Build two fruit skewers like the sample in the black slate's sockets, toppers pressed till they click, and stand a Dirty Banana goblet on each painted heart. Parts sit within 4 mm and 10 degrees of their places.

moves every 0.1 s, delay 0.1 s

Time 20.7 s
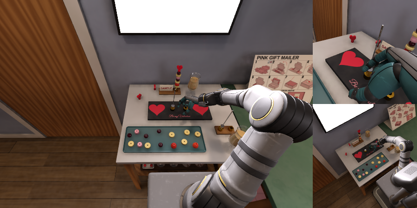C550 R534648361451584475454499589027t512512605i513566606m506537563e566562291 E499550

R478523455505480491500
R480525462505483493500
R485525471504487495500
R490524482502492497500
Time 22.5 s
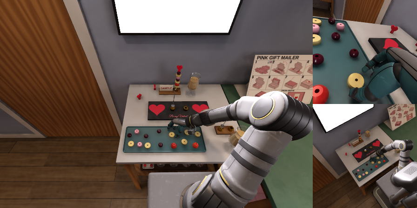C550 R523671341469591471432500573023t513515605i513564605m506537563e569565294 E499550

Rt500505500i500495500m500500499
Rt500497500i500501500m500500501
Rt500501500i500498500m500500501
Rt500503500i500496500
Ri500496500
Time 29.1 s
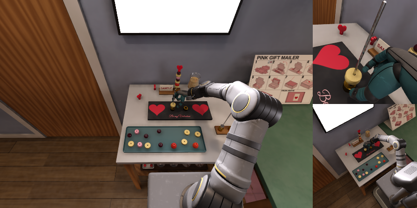C550 R531659383463591481453500588025t512513604i513565605m505537562e566574305 E499550

R522490466499487500500
R519488451499483500500
R513488441500480500500
R507490436500479500500
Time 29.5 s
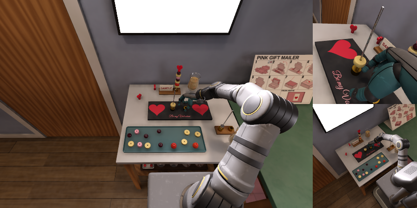C550 R539655371466591475440500580025t512513604i513565605m505537562e569571300 E499550

R498494435499478500500
R490499436499478500500
R479504438499478500500
R471509442499479501500
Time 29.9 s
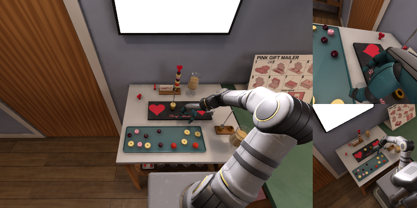C550 R538654349474591468422500563025t512513604i513565605m505537562e569563291 E499550

R467514449499481501500
R469518459499485500500
R477521470499490500500
R486521480
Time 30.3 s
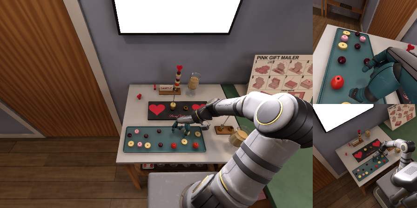C549 R528659332481591463411500545025t512513604i513565605m505537562e566560287 E499550

R493515489
R497507496500499500500
hold
hold
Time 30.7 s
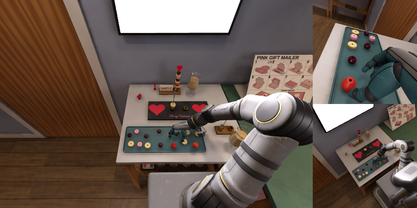C550 R525663328482591462409500542025t512513604i513565605m505537562e567561289 E499550

hold
R499507498
R498513495
R497518493
R497518493t500503500i500497500
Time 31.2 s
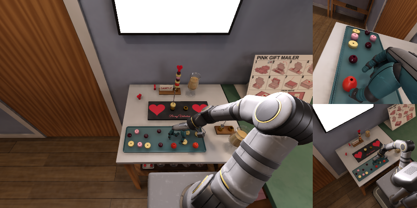C549 R525665327482591462409500542025t512513604i513565605m505537562e568562290 E499550

R497516494t500504500i500496500
R498512495t500502500i500498500
Rt500504500i500497500
Rt500501500i500499500
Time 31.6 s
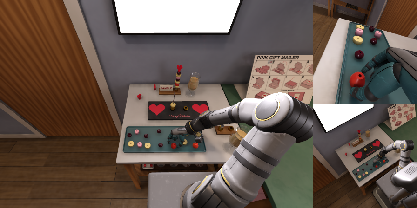C550 R524671325482591462409500542021t512516605i513562605m505537562e571565293 E499550

R500500500i500500499
Rt500502500i500497500
Rt500505500i500495500
Ri500496501
Rt500505500i500495500
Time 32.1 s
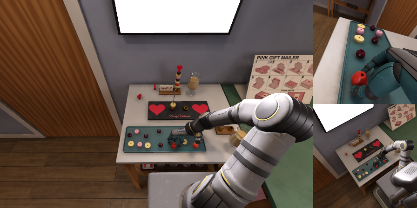C550 R524672324482591462409500542015t513520605i513559605m505537562e571566293 E499550

Rt500501500i500498500
Rt501505498i501494498m500500499
Rt501507498i501493498m500500497
Rt501509498i501492498
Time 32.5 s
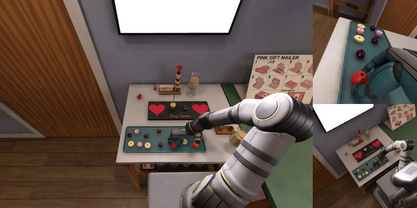C550 R524672324482591462409500542014t513521604i513557605m505537561e571566293 E499550

Rm500500497
Rt500508499m500500497
hold
hold
R500488502m500500497
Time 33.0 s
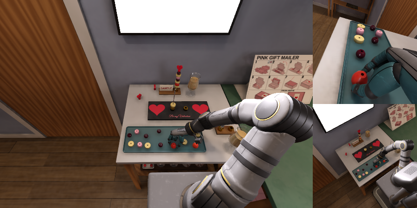C550 R524672324482591462409500542013t513521605i513557605m506537557e571566293 E499550

R500476505500501500500
R501466512500504500500
R502462520499508500500
R503459531499512500500
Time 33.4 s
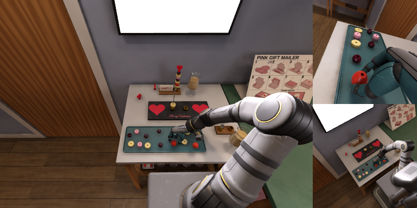C550 R524665326482591462410500543013t513522605i513557605m506537554e568562289 E499550

R503457539499515500500
R503455545500517500500
R503454547500517501500
R503455548500518501500
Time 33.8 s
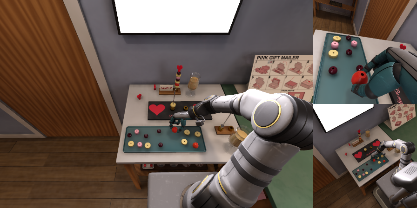C549 R525651338476591465418501557013t513522605i513557605m506537554e562557284 E499550

R503457549500519501500
R504459551501519500500
R504461553501518500500
R504464555501516500500
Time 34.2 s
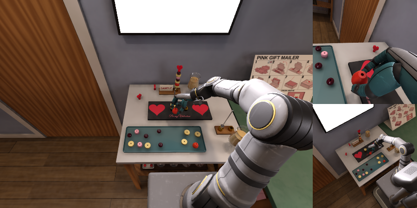C550 R525635356469590471433501574013t513522605i513557605m506537554e559555284 E499550

R503467556500515500500
R503474551500514500500
R503482543501513500500
R502495529501509500500
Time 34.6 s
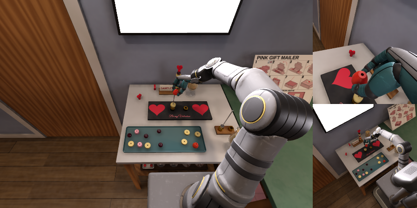C550 R526625372465591476446501584013t513522605i513557605m506537554e558558290 E499550

R502506516
R501508507
hold
hold
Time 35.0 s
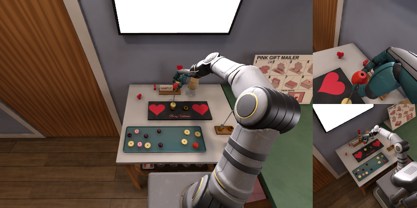C550 R526623382463591480454501589013t513522605i513557605m506537554e559561294 E499550

hold
R500502498
R500503498
R500505498
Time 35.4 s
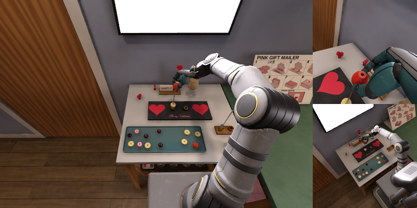C550 R526624382463591480454500589013t513522605i513557605m506537554e559561294 E499550

R500507499
R500509500
R500510500
R500512500
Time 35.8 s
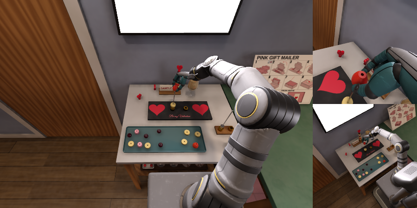C550 R526627382463591481454500589013t513522605i513557605m506537554e559561294 E499550

R501515500
R501523500
R501532500
R500540500
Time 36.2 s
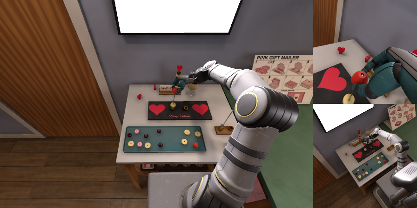C550 R526633382463591480454500589013t513522605i513557605m506537554e560563296 E499550

R500545500
R500544500
R500540500
R500531500
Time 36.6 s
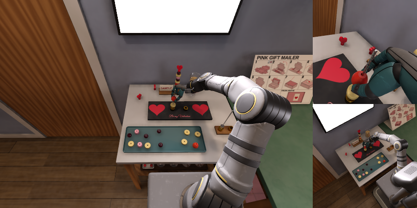C550 R526648382463591480454500589013t513522605i513557605m506537554e564568300 E499550

R500522500t501506499i501494499m500501500
R501513500t500502500i500498500m500501500
R501507500t500499500i500501500m500499500
Rt500499500i500501500m500499500
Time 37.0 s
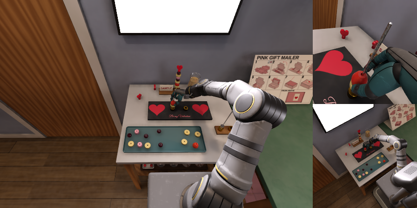C550 R526656382463591480454500589014t513521605i513558606m506537554e566572304 E499550

R500501500t500498500i500502500
Rt500498500i500502500
Rt500494500i500505500m500500501
Rm500500504
Rm500500505
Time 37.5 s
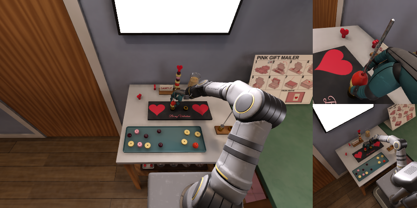C550 R526656382463591480454500589020t512517605i513562606m506536555e566572304 E499550

Rt500499500m500500505
R502500501m500500504
R511499503t500498500i500502500m500500503
R522498506500499501500
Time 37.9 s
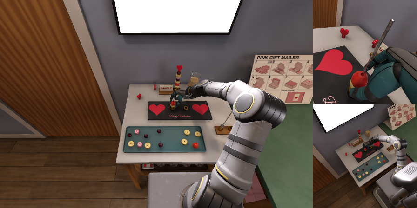C550 R527656382463591480454500589023t512515605i513564606m506536561e566572304 E499550

R530497503500496501500
R532498497500491501500i500501500
R531500487500486500500
R530501478500481500500
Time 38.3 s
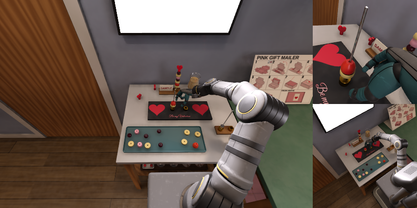C550 R536656382463590478449500586026t512513605i513566606m506536562e569574304 E499550

R527501469500479500500
R523502463500477500500
R516501461500477500500
R508502461500478500500
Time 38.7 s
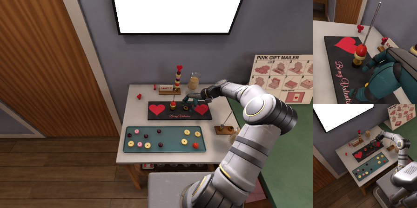C550 R545656371470591470429499570026t512513605i513566606m506536562e574576302 E499550

R500501461500478500500
R493502460500477500500
R488501458499477500500
R484502456499477500500
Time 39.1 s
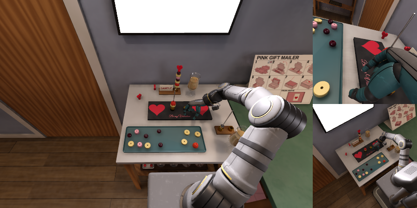C550 R546657357479591464413499549026t512513605i513566606m506536562e575574299 E499550

R483502457499477500500
R483502458500477500500
R486505464500481500500
R488508470500485500500
